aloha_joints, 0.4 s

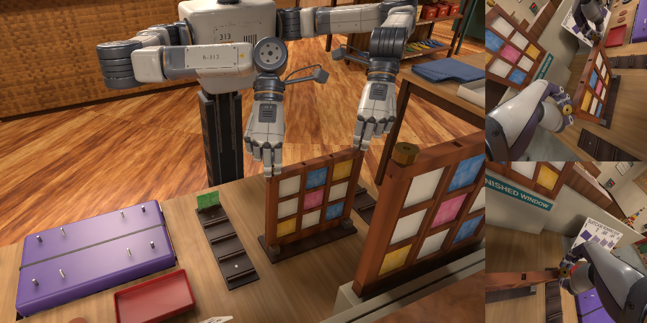R joints 101 28 -92 91 63 -94 91, 632 -129 278, 0 1 -100, 86 -51 -1, 17, tips 14 28 124, 24 60 125, 7 62 126, -10 43 56, -22 42 51. L joints 103 37 -96 88 95 -56 10, 630 102 278, 0 1 -100, -74 67 0, 16, tips 15 -31 124, 24 -63 125, 6 -62 125, -10 -41 57, -22 -42 51. Torso joints 713. Base. Camera 1135 -393 719, -74 29 -60, 38 92 -3
[1.806, 0.653, -1.681, 1.541, 1.650, -0.977, 0.171, 0.17, 0.015, -0.031, 0.124, 0.024, -0.063, 0.125, 0.006, -0.062, 0.125, -0.010, -0.041, 0.057, -0.022, -0.042, 0.051, 1.771, 0.490, -1.609, 1.592, 1.108, -1.647, 1.596, 0.18, 0.014, 0.028, 0.124, 0.024, 0.060, 0.125, 0.007, 0.062, 0.126, -0.010, 0.043, 0.056, -0.022, 0.042, 0.051, 0.713, 0.000, 0.000, 0.000]

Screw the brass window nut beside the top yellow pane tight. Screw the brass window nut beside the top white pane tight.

[1.585, 0.486, -1.310, 1.117, 1.975, -1.430, -0.930, 0.02, 0.015, -0.039, 0.122, 0.023, -0.058, 0.124, 0.006, -0.059, 0.124, -0.010, -0.043, 0.056, -0.022, -0.042, 0.051, 1.785, 0.411, -1.625, 1.505, 1.142, -1.793, 1.811, 0.32, 0.015, 0.023, 0.124, 0.024, 0.069, 0.125, 0.007, 0.071, 0.125, -0.009, 0.040, 0.059, -0.022, 0.042, 0.054, 0.709, 0.000, 0.000, 0.000]
